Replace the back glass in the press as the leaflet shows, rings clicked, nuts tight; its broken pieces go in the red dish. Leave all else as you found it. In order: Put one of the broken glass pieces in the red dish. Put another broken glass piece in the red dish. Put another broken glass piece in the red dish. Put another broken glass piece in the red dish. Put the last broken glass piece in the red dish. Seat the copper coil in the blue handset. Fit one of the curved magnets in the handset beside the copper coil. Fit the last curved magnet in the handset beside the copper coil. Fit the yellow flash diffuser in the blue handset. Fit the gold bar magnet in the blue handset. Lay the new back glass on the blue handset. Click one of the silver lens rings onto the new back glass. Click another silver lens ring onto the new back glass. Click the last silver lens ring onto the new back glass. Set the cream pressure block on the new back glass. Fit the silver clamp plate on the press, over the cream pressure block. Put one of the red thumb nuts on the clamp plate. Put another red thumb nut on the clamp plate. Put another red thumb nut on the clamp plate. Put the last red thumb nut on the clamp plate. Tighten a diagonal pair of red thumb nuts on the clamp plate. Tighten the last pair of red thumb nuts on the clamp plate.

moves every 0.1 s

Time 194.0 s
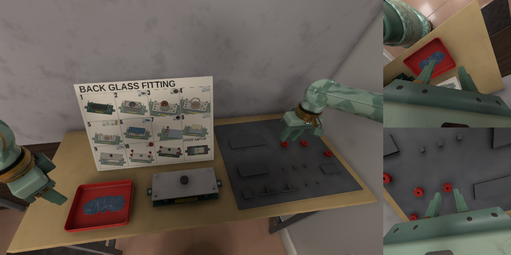C549 R591628344500600500401500488031e621551281 L413607287500600500422500562056e365557233 E493549

hold
hold
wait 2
R499509497
R498517495
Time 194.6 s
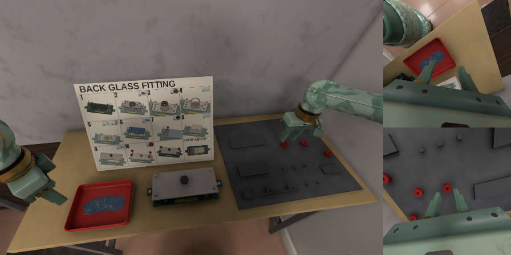C549 R591630344500600500401500488031e621551281 L413607287500600500422500562056e365557233 E493549

R499515496
R500511498
R500509500
R500509500
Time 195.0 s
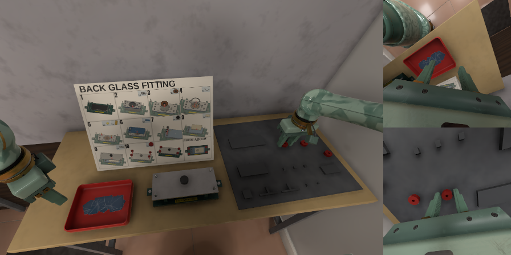C549 R591636343500600500401500488031e620554281 L413607287500600500422500562056e365557233 E493549

R500505500
hold
hold
R500502500500500500469
